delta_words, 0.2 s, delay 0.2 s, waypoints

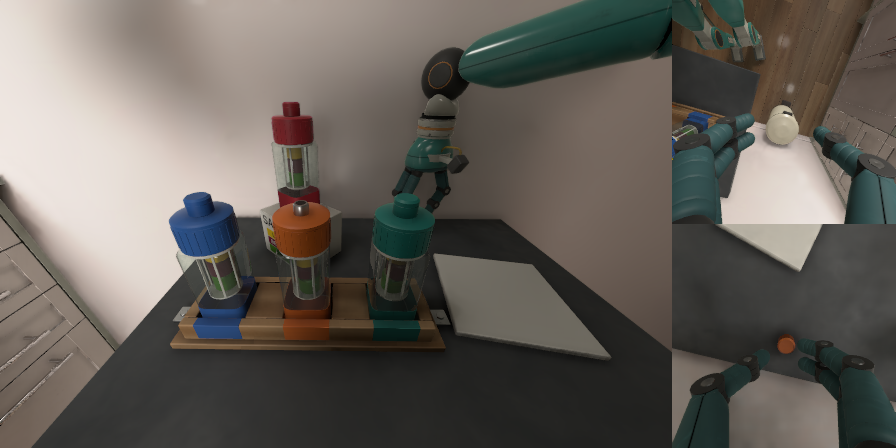R 172 210 417, 0 100 0, -95 0 -31, 30, tips 0 -24 145, 12 22 147, -12 23 146. L -344 29 57, -1 100 -8, -97 -3 -24, 65, tips 0 41 145, 12 -40 147, -12 -40 147. Base. Head -22 30. Camera 258, 0 50 87, 100 0 0

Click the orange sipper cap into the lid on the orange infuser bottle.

R left 1 down 22 close 5t500504500i500495500m500496500 L right 0 tipaway 0 open 1t500501500i500500500m500500500 B500500500 E501500
